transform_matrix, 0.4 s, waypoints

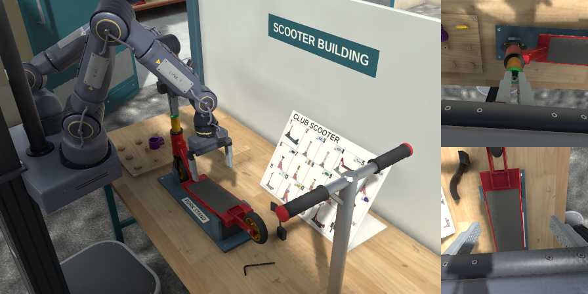R 290 -499 961, -2 -12 -99, -99 17 0, 110. L 368 -224 1032, 0 -1 -100, -21 -98 1, 8. Base. Camera -387 -1318 1723, 55 63 -54, 73 -68 -5
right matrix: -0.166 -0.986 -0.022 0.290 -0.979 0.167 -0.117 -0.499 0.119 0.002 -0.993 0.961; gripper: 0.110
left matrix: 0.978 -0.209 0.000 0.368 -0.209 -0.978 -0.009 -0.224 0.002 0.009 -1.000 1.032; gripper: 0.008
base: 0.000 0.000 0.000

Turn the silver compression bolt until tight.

left matrix: 0.758 -0.652 0.003 0.367 -0.652 -0.758 -0.001 -0.223 0.003 -0.001 -1.000 1.031; gripper: 0.000
